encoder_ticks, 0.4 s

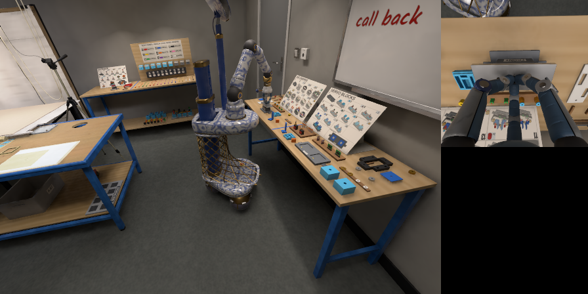R joints -60 28 0 111 1 41 -24, 273 377 800, 0 1 -100, 11 99 1, 1, tips 0 -9 146, 7 4 147, -7 4 146. Torso joints 430. Base. Camera 338 -1317 1392, -26 81 -53, 96 25 -9
1361,2366,2047,3309,2056,2510,1778,1,0,-9,146,7,4,147,-7,4,146,430,0,0,2048

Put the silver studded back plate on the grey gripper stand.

1361,2372,2049,3307,2054,2506,1775,0,0,1,141,-6,-3,138,5,-4,138,430,0,0,2048
